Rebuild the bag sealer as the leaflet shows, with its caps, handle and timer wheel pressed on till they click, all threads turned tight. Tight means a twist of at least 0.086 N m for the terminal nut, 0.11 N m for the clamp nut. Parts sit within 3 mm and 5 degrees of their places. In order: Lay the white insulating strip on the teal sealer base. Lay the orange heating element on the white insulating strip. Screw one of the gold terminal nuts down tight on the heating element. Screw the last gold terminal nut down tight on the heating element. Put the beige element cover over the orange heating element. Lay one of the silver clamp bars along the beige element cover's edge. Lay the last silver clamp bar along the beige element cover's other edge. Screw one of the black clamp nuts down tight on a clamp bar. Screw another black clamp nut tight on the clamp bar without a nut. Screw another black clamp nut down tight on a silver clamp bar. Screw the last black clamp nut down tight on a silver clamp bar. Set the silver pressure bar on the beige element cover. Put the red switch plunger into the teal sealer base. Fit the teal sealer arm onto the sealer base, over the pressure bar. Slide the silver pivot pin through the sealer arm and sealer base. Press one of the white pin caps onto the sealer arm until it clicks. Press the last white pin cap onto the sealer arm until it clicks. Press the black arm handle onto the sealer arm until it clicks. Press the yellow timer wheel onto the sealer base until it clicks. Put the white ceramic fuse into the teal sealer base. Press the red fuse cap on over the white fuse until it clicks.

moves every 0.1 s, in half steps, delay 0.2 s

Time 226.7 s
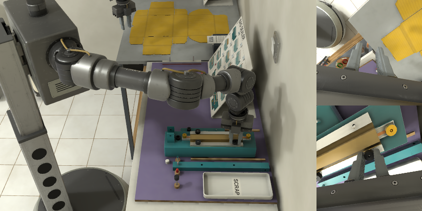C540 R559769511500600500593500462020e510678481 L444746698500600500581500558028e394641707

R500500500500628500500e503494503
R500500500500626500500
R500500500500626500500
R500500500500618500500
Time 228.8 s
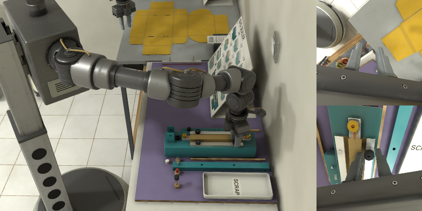C540 R559769511500600500537500407026e510677481 L444746698500600500581500558028e394641707

R500500500499376498500
R500500500500376500500
R500500500500376500500
R500498500500376500500e502494499
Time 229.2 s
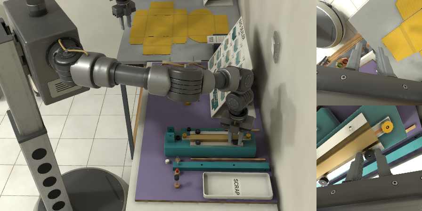C540 R559769511500600500595500470026e511673482 L444746698500600500581500558028e394641707

R500498500500376500500
R500500500500376500500e500506497
R500500500500376500500
R499500498500376500500e500502494
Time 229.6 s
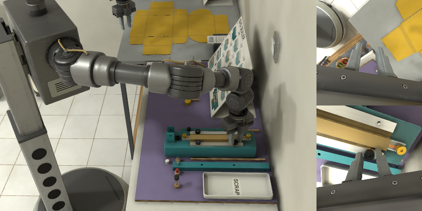C540 R559768511500600500584500554026e511672483 L444746698500600500581500558028e394641707

R500500500500376500500e500504500
R499500498500376500500
R501500502502376499500e500498497
R501500502502378499500
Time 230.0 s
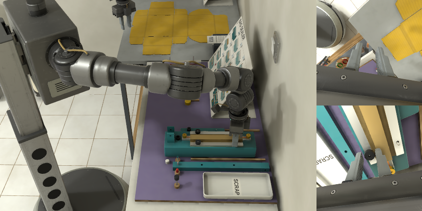C540 R559768511500600500511500599026e511672483 L444746698500600500581500558028e394641707

R499500498500378500500e500500500
R499500498500376500500e500502497
R500500500500402500474e500506497
R500500500500448500500
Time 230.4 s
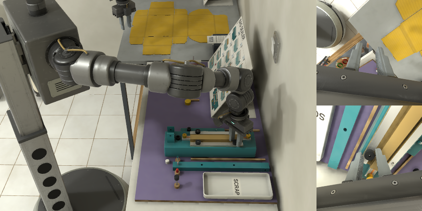C540 R559768511500600500430500571026e511671483 L444746698500600500581500558028e394641707

hold
hold
hold
hold
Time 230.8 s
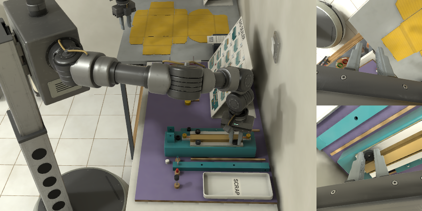C540 R559769511500600500406500534020e511672482 L444746698500600500581500558028e394641707

R500498500500526500500
R500498500500574500500
R500498500500612500500
R500498500500624500500
R500498500499624498500
